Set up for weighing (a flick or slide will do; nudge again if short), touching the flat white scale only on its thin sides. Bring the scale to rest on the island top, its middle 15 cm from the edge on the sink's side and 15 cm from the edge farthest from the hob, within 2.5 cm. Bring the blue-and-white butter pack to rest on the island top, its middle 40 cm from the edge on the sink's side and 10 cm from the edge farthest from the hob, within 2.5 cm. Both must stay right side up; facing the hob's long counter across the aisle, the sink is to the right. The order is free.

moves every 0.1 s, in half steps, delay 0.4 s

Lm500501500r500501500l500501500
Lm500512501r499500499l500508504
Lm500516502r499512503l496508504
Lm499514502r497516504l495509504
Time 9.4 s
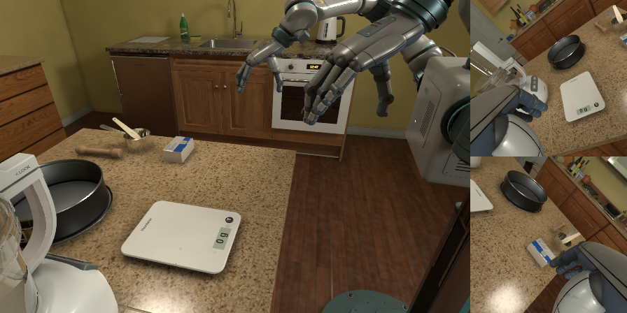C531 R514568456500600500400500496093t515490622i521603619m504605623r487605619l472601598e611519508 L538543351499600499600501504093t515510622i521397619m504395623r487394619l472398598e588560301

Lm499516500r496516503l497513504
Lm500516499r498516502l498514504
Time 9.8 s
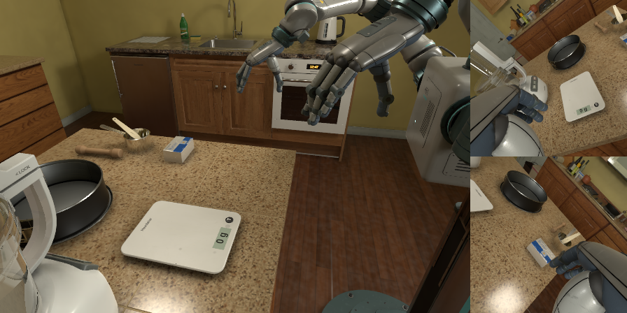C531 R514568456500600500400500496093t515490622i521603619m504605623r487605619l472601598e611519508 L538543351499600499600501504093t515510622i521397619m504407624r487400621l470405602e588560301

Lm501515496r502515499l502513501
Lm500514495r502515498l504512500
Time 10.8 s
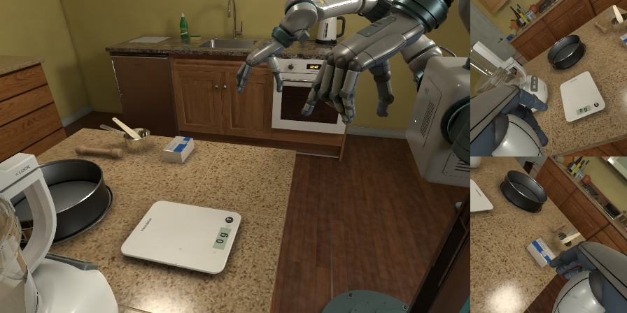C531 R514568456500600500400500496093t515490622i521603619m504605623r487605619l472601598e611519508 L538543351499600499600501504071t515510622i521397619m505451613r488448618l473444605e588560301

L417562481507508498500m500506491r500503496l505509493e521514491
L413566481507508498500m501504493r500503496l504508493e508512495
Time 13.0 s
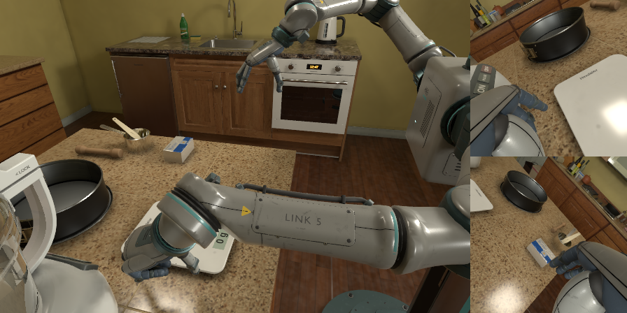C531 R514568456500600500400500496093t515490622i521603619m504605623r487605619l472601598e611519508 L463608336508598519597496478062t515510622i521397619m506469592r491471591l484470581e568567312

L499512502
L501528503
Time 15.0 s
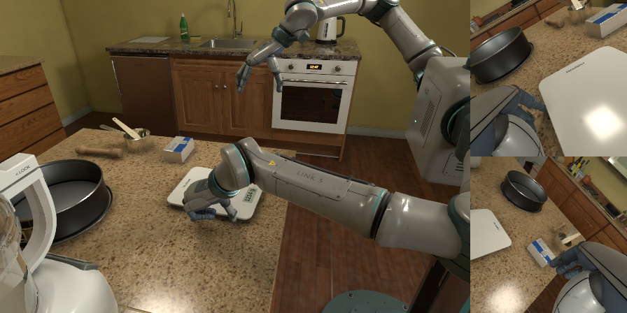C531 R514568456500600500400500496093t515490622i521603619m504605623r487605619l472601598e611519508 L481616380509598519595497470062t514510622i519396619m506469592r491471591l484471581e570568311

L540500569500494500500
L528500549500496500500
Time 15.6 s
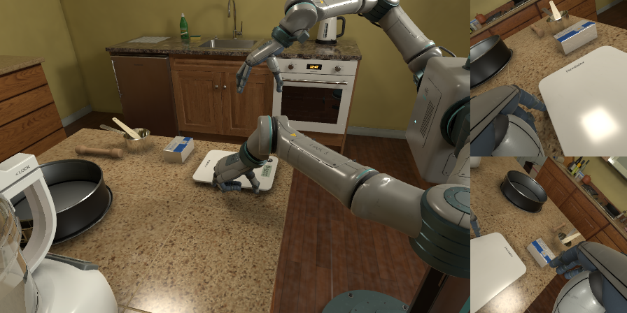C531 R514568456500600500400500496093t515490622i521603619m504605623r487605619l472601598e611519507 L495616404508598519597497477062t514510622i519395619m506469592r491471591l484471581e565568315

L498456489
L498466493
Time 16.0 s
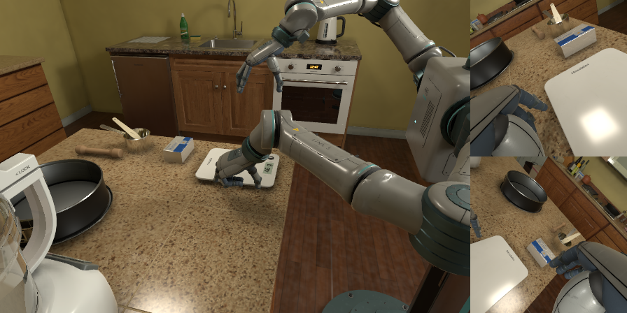C531 R514568456500600500400500496093t515490622i521603619m504605623r487605619l472601598e611519508 L495612403507598520597497478062t515510622i521396619m506469592r491471591l484471581e565568315

hold
hold
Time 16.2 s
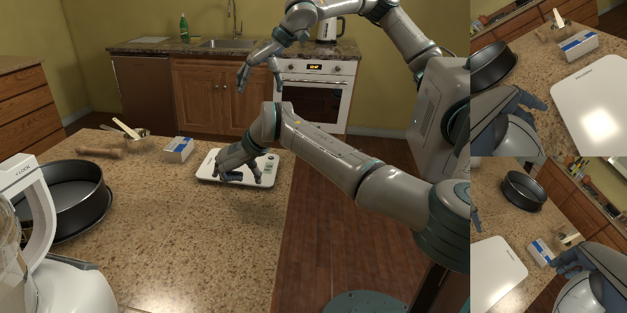C531 R514568456500600500400500496093t515490622i521603619m504605623r487605619l472601598e611519508 L495608402507598520597497478062t515510622i521396619m506469592r491471591l484471581e565566315

R510498513 L491494512499500502500t500496500i500504501m499482518r498481519l494481520
R521494529 L479486526497500503500m498438531r496429528l488434520
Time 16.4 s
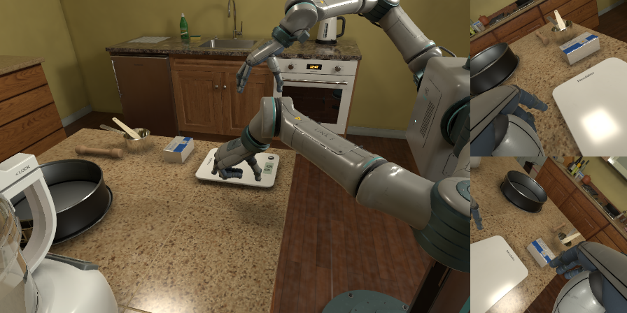C531 R514568456500600500400500496093t515490622i521603619m504605623r487605619l472601598e611519508 L495606402508598520597497478062t515510622i521396619m506469592r491471591l484471581e565566314

R536490552 L464476548496500505500i500503501r495432525l489439518e457500544
R547488567 L451470565495500509500r499449509e445500565
R548488570 L443472575492502510500m500476500r501482498l500484496
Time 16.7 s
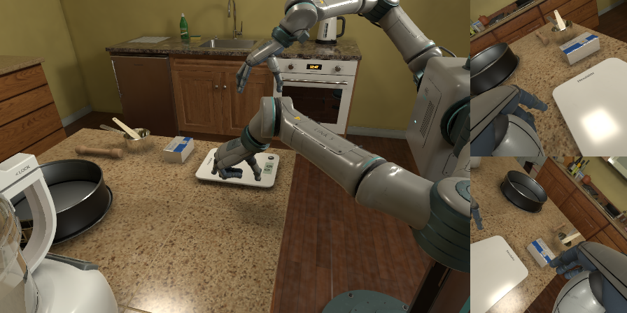C531 R514568456500600500400500496093t515490622i521603619m504605623r487605619l472601598e611519508 L495606402508598520597497478062t515510622i521396619m506469592r491471591l484471581e565566315

R543488562 L440476578492502510500r501494499l500490496
R531492542 L438484577494500510500
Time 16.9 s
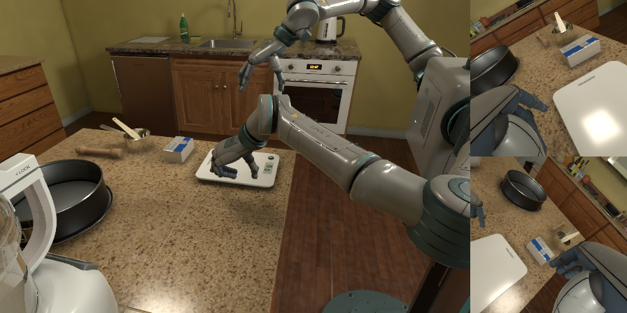C531 R516568459500600500400500496093t515490622i521603619m504605623r487605619l472601598e613519510 L493605404507598519597498478066t515507622i521399620m505452611r489451611l477452601e563565317

R518496526 L436490578494500510500m500497500
R508498512 L436498578494500510500e468498595
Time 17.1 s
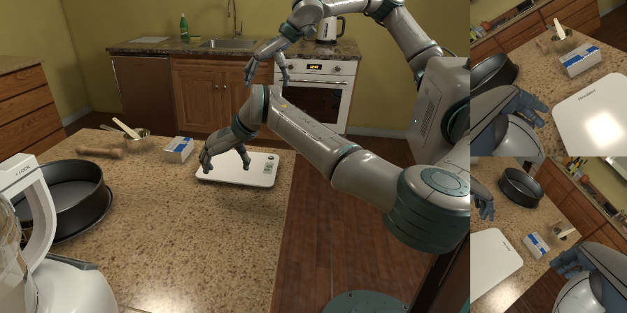C531 R522566466499600500400499496093t515490622i521603619m504605623r487605619l472601598e620520515 L488602411504598517597500478085t515506622i521400620m504411624r486405621l472411604e557565324

L437502581494500510500e474502601
L437504581494500510500e483504605
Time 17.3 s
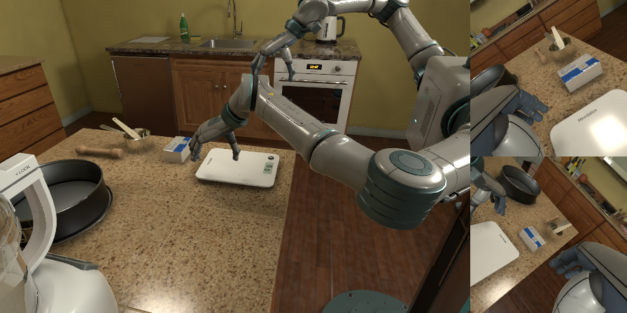C531 R526565473499600500400499496093t515490622i521603619m504605623r487605619l472601598e626521520 L481599419501599514597502477090t515506622i521400620m504402623r488400620l472405602e551564333

L437504579496502511500e491500608
L443506570496502511500e499500607
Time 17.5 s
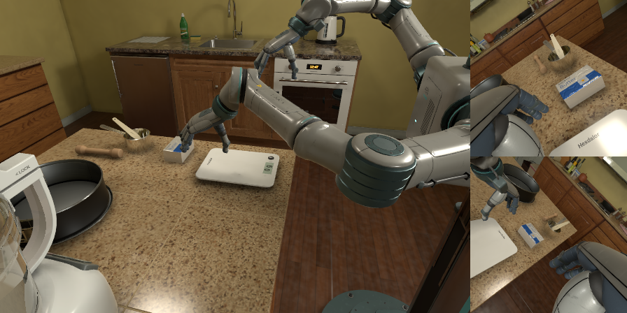C531 R529565476499600500400499496093t515490622i521603619m504605623r487605619l472601598e628522521 L474598427498599511597505476091t515506622i521400620m504399623r487399620l472401600e546562343

L451504560496500511500e507500604
Re500498500 L464504544496500509500e512502586
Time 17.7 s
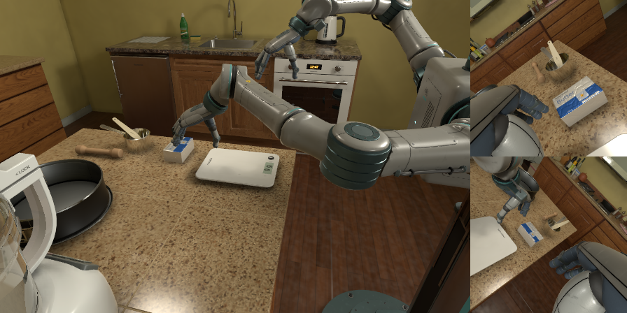C531 R529565476500600500400500496093t515490622i521603619m504605623r487605619l472601598e629523522 L467598436495600509597507476091t515506622i521400620m504399623r487399620l472401600e543563354

L474500529498500506500
L487500512
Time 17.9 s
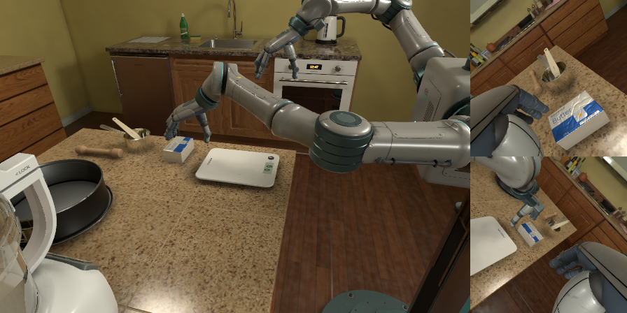C531 R529564476500600500400500496093t515490622i521603619m504605623r487605619l472601598e629523522 L460599444492599507596509475091t515506622i521400620m504399623r487399620l472401600e542563366

hold
hold
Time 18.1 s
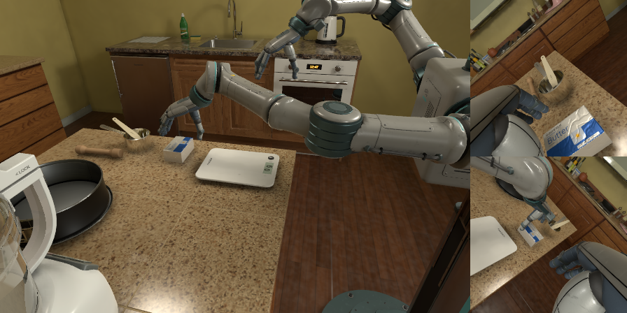C531 R529565476500600500400500496093t515490622i521603619m504605623r487605619l472601598e629524521 L455599451489599505596512475091t515506622i521400620m504399623r487399620l472401600e543563378

hold
L500512500t500495500i500503501m500505500r500504500l500503502
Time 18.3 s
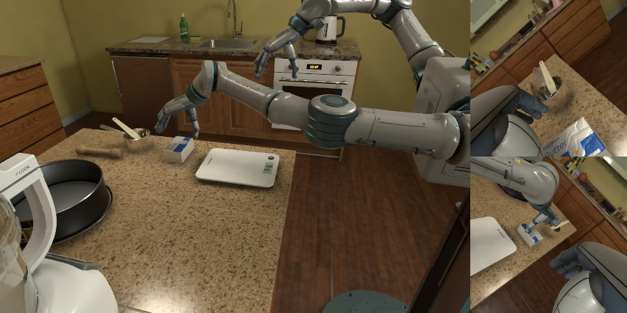C531 R529564476500600500400500496093t515490622i521603619m504605623r487605619l472601598e629522521 L452599455488599504596513474091t515506622i521400620m504399623r487399620l472401600e544562385

L500526500499498502500
L498540499t500495500i500504501m500505500r500504500l500504502
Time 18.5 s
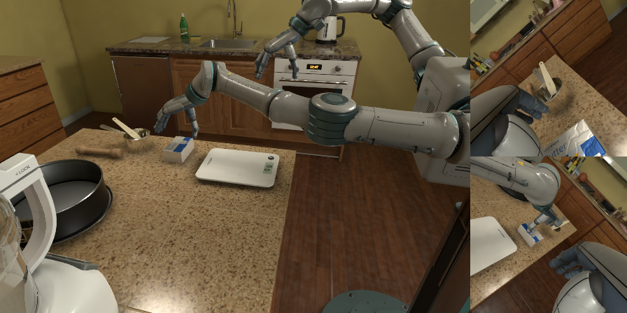C531 R529564476500600500400500496093t515490622i521603619m504605623r487605619l472601598e629523522 L452600455487599504596513475091t515506622i521400620m504399623r487399620l472401600e544563386

L498546499500498500500t500495500i500504501m500505500r500504500l500504502
L498542499t500495500i500504501m500505500r500504500
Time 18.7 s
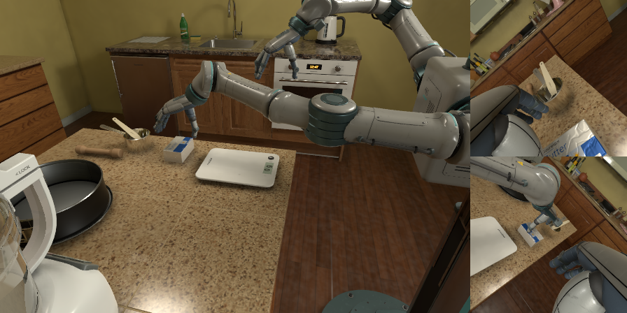C531 R529564476500600500400500496093t515490622i521603619m504605623r487605619l472601598e629523522 L451600455487599504596514475091t515506622i521400620m504399623r487399620l472401600e544563386

L500532500t500495500m500505500r500504500l501504502
L502526501t500496500i500503501m500505500r500504500l501504502
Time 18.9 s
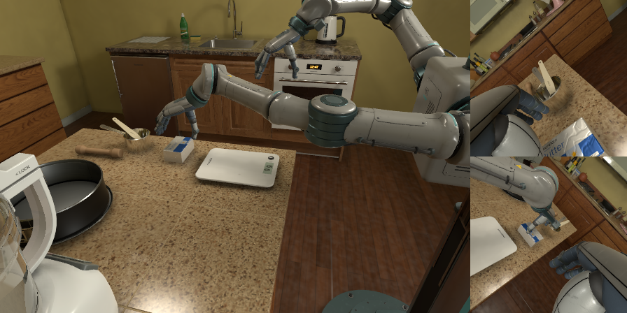C531 R529564476500600500400500496093t515490622i521603619m504605623r487605619l472601598e629523522 L452602455486599503596514475085t515503622i521402621m504402623r487402620l472403601e544564386

L500520500t500497500i500504501m500505500r500504500l501504502
L500510500t500497500i500505501m500505500r500504500l500504501
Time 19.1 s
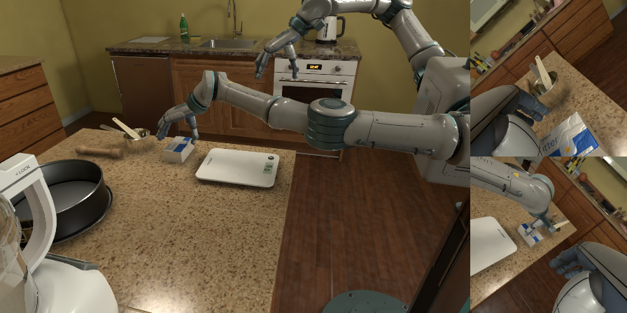C531 R529564476500600500400500496093t515490622i521603619m504605623r487605619l472601598e629523522 L451607455486599503596514476081t515500622i521404621m504404623r487403620l472405602e544565386

Lt500497500i500505501m500505500r500504500l500504501
Lt500497500i500505500m500505500r500504500l500503501
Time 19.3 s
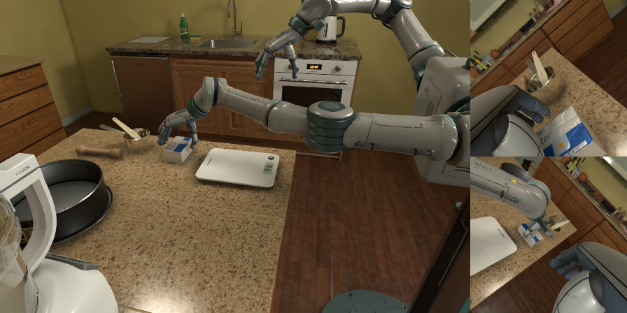C531 R529564476500600500400500496093t515490622i521603619m504605623r487605619l472601598e629523522 L451611455486599503596514476075t515497622i521406622m504408623r487406620l472407603e544567386

Lt500497500i500499500m500505500r500504500l500499500
Lt500503500m500505500r500504500l500499500
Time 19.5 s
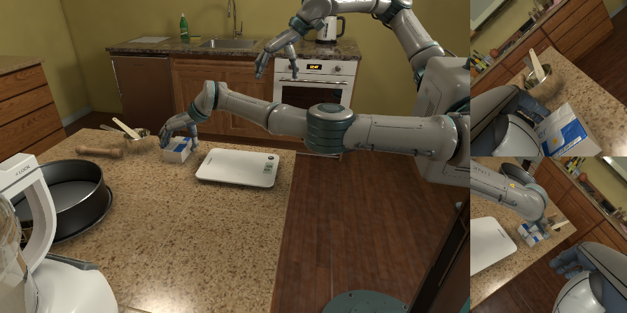C531 R529564476500600500400500496093t515490622i521603619m504605623r487605619l472601598e629523522 L451613455486599503596514476071t515495622i521408622m504411623r488408620l472410604e544568386

Lt500499500i500501500m500501500r500507500l500505501
Lt500493500i500506501m500502500
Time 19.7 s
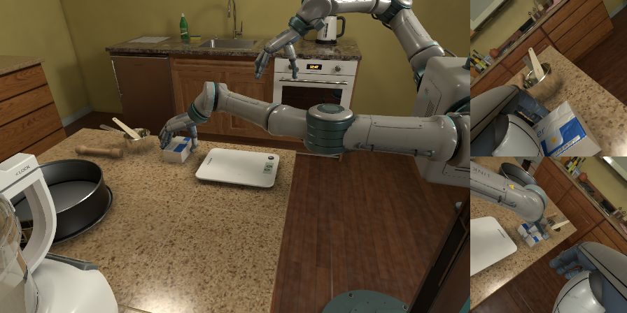C531 R529564476500600500400500496093t515490622i521603619m504605623r487605619l472601598e629523522 L451613455486599503596514476066t515494622i521411623m504414623r488411620l472413605e544568386

Lt500486499i500509501m500503499
Lt500486499i500507500r500502500
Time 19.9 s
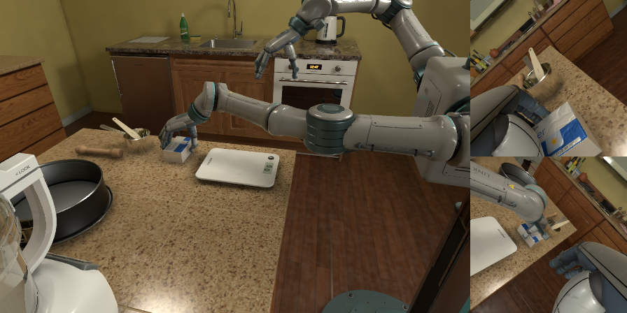C531 R529564476500600500400500496093t515490622i521603619m504605623r487605619l472601598e629523522 L451613455486599503596514476062t515492622i521413623m504416623r488413620l472413605e544568386

Lt500486499i500508500m500505499l500501501
Ll500502501
